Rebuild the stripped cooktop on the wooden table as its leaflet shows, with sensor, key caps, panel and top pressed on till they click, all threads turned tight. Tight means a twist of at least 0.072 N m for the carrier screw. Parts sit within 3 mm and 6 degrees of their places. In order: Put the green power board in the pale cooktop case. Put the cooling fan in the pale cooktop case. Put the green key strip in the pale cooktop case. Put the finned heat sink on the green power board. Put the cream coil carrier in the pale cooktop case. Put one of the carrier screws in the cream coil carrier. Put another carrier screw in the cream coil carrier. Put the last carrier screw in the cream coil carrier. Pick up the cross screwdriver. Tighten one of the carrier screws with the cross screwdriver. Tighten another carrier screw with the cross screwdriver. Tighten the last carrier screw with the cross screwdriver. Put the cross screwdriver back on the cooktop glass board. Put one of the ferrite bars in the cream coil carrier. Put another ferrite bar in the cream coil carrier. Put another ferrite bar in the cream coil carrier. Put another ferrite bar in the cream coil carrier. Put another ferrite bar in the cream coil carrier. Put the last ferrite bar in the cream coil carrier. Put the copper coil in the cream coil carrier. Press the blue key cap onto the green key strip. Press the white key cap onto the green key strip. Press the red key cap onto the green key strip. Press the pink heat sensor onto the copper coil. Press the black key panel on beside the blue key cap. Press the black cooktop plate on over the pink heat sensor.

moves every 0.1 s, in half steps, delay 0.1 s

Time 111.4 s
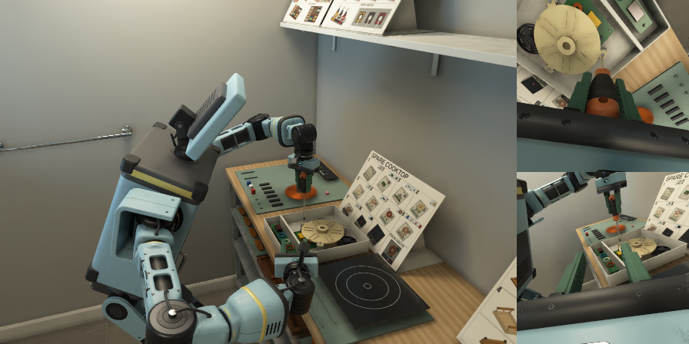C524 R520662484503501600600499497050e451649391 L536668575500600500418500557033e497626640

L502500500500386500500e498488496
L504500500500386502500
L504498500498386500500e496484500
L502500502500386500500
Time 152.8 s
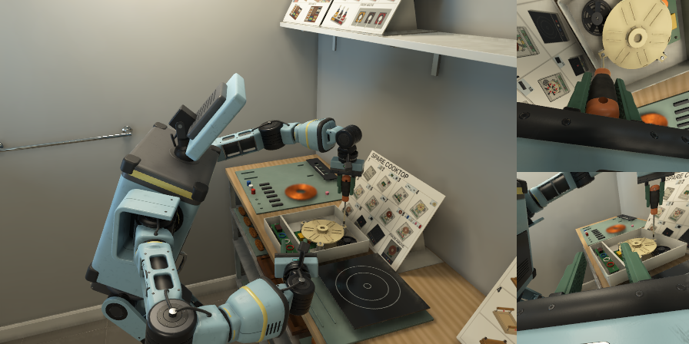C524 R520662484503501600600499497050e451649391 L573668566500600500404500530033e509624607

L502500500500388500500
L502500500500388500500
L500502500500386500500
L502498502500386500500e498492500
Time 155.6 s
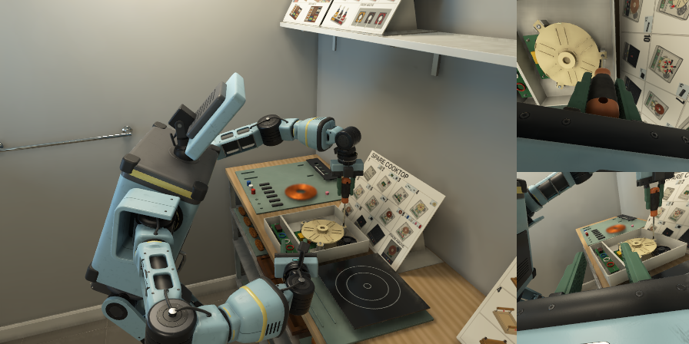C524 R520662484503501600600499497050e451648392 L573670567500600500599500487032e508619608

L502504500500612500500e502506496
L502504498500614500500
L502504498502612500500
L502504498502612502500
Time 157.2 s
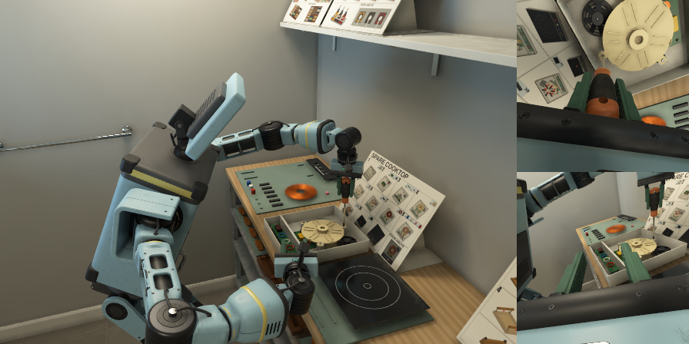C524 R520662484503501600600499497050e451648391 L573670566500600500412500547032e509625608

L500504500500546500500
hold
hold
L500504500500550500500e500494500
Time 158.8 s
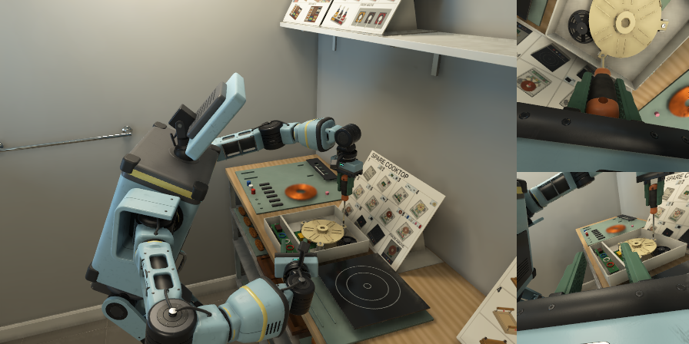C524 R520662484503501600600499497050e451648391 L572667565500600500433500574032e509624608

L479492475500398500500e496482502
Re500500500 L476496473498400500500e496482500
L472498468498402500500e496484502
L468498466500402502500e498490496
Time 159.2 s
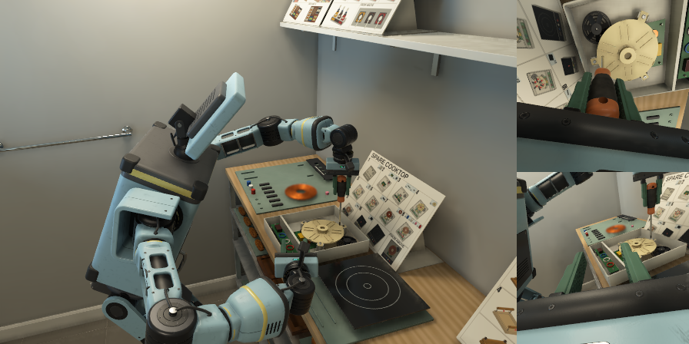C524 R520662484503501600600499497050e451648392 L567666559501600500400501506032e508620608

L468494464500402502500e496486494
L468496464500402500500e494482496
L466500466500402500500
L468498466500402500500
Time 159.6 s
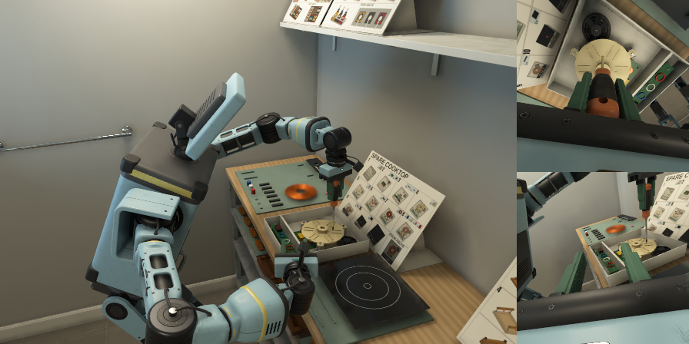C524 R520662484503501600600499497050e451648391 L560665551500600501423501436032e507617607

L468498466498402500500e496484492
L468498468498402500500e494478492
L472498472500400500500e495482490
L473496474500398500500e495480488
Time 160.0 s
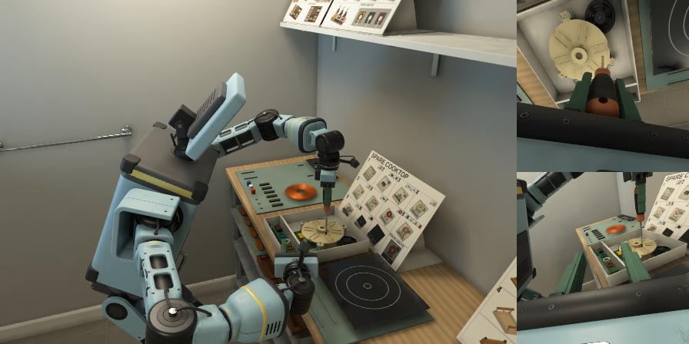C524 R520661484503501600600499497050e451648391 L553665544500600501487501401032e506613605

L475500477498394502500e493478490
L479498479498398500500
L487500489500434500500
L494498496500476500500
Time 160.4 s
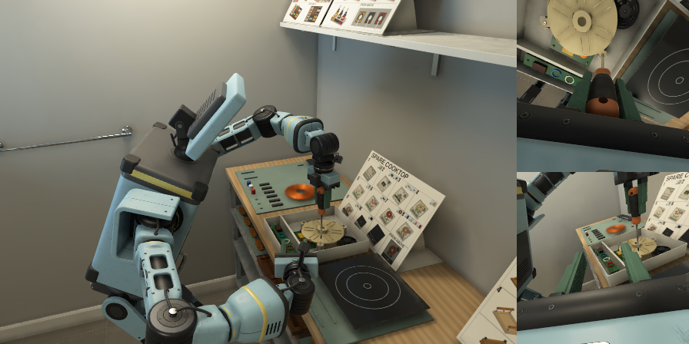C524 R520662484503501600600499497050e451649391 L548665539500600500558500419032e505609603

hold
hold
L502512500500522500500
L502524500500540500500
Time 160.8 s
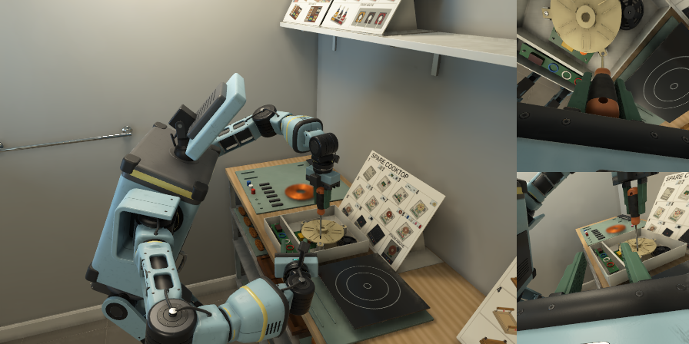C524 R520662484503501600600499497050e451648391 L547665539500600500561500421032e504608603

L502526500500546500500
L502518500500552500500e504512502
L500510500500578500500e504510502
L500506498500602500500e506516500
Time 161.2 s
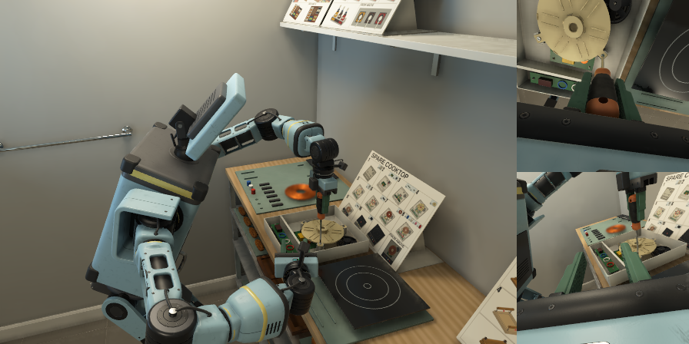C524 R520662484503501600600499497050e451649391 L548669539500600500524500403032e506612603

L500504498500614500500
L500504498500616500500e506518502
L500504500500618500500
L500504500500618500500
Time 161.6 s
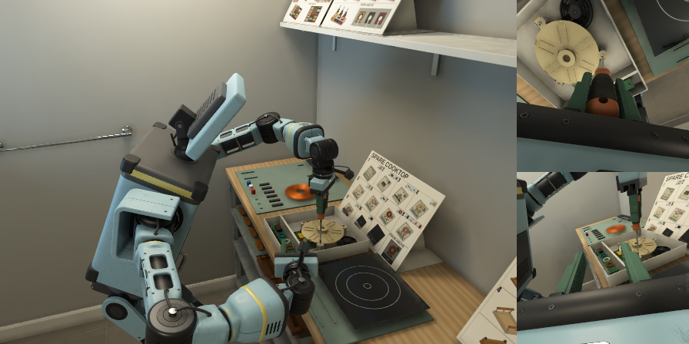C524 R520661484503501600600499497050e451648391 L548670538500600500442500419032e507615604

L500504500500616500500e504512500
L500504500500616500500
L500504500500616498500
L500504502500618498500e504514504
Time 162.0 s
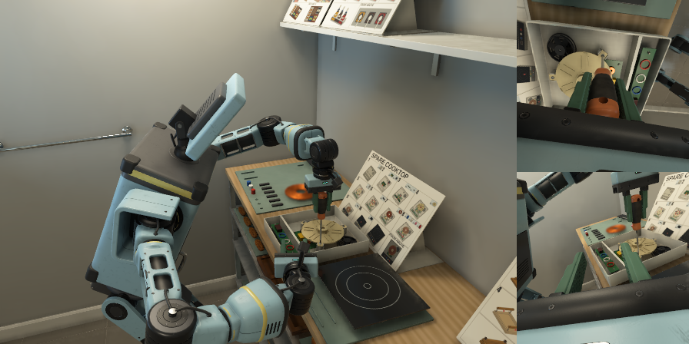C524 R520662484503501600600499497050e451649391 L547670538499600500400500494032e508619604

L500504502500618498500
L500504502500616498500e502508502
L500504502502616498500
L502504502500616498500
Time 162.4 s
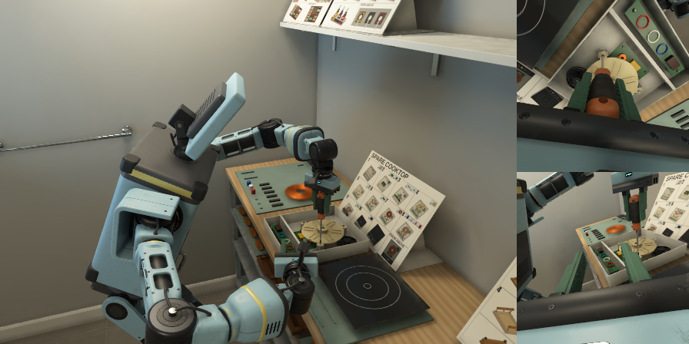C524 R520662484503501600600499497050e451648391 L547670538499600500433500574032e509621605

L502502502500618498500e502512504
L502502502500608498500
L502494500500550498500
L502486500500484498500
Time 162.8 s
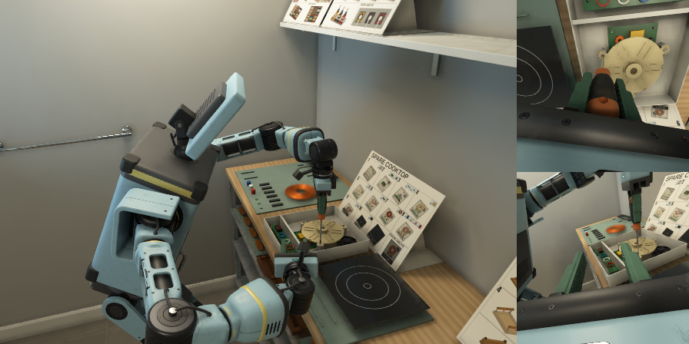C524 R520662484503501600600499497050e451648391 L547670539499600500507500600032e509624605

L502486500500432498500e496480500
L500496498500402500500e498484498
L500500498500390500500
L500500498500388500500e498490494
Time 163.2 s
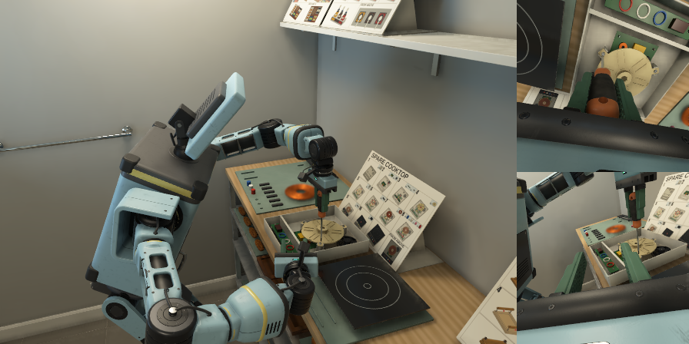C524 R520662484503501600600499497050e451648392 L547668538500600500452500588032e509621605

L502496498500388500500
L500500500500386502500e496486498
L502498500500386500500
L502500500500388500500e496486498
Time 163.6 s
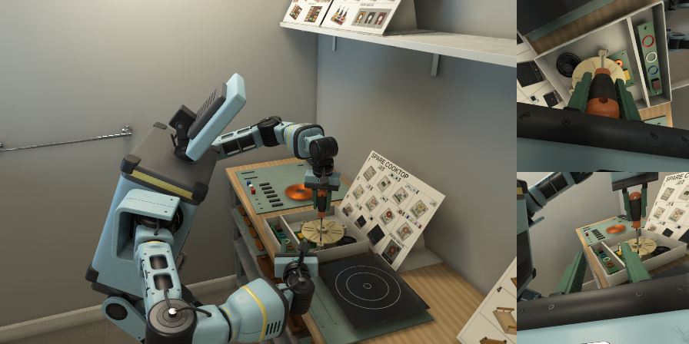C524 R520661484503501600600499497050e451649391 L547668538500600500402500520032e508619604

L502500500500388500500
L502498502500386500500e496488500
L500500502500386500500
L500500502500386500500e494482500
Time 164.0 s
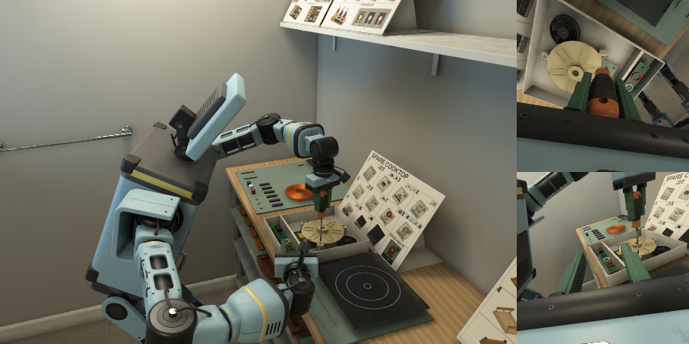C524 R520662484503501600600499497050e451649391 L548668538500600501421500439032e507616604

L500500500500386500500
L500500502500386500500e494482498
L500500502500388500500
L500498502498388500500e494482500
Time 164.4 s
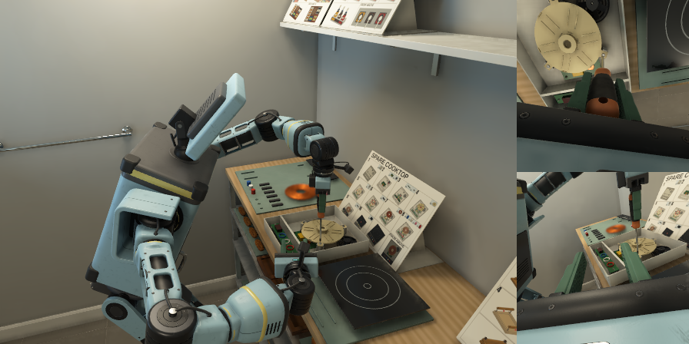C524 R520662484503501600600499497050e451648391 L548668539500600501496501400032e506613603

L500500502500388500500
L500498500500388500500
L498500500500386500500e490478497
L498500502500388500500
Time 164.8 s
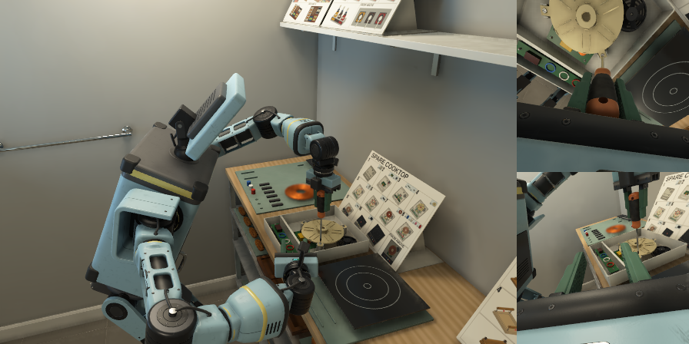C524 R520662484503501600600499497050e451648391 L548668539499600500574501432032e505610603

L498498500500388500500
L498500500500394500500e490478491
L498500500500434500500
L500498500500478498500
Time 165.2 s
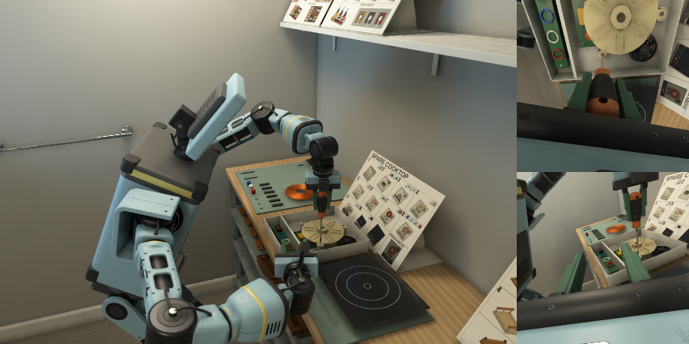C524 R520662484503501600600499497050e451648391 L547668539500600500600500505032e503605601

hold
L500500500500500500500
hold
L498508500
L498516500500508500500
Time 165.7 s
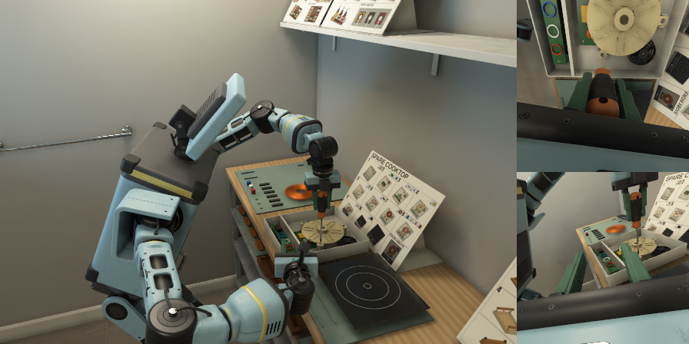C524 R520662484503501600600499497050e451648391 L547668539500600500600500509032e503604601

L500512502500550500500
L502504500500594500500e510520507
L502504500500614500500
L502504500500616500500e510522507
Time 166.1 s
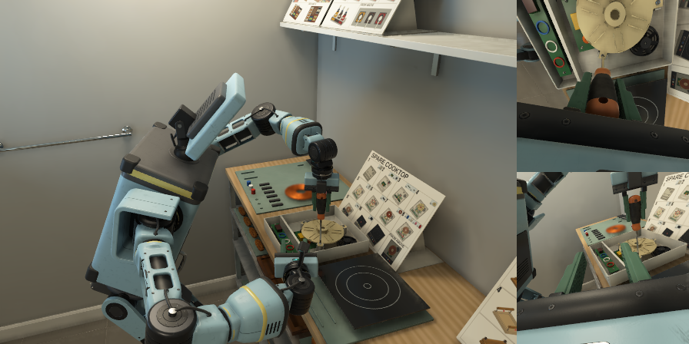C524 R520662484503501600600499497050e451648391 L547670539500600501596500472032e504607602

L502504500500616502500
L502504500500618502500e508520502
L502504500500618500500
L500504498500616500500
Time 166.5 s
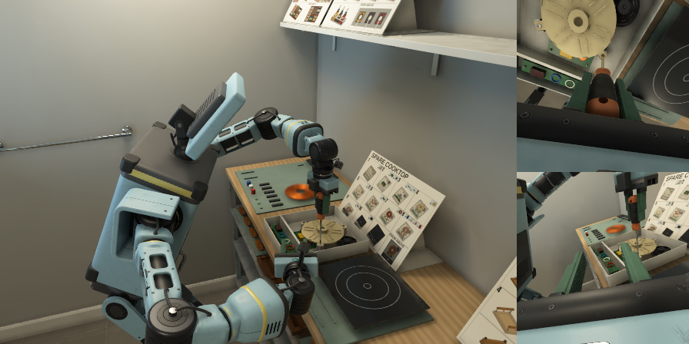C524 R520662484503501600600499497050e451648391 L547670539500600500538500408032e506611603

L500504498502618500500e506518498
L500504500500618500500
L500502500500618500500e504514504
L500502500500618500500
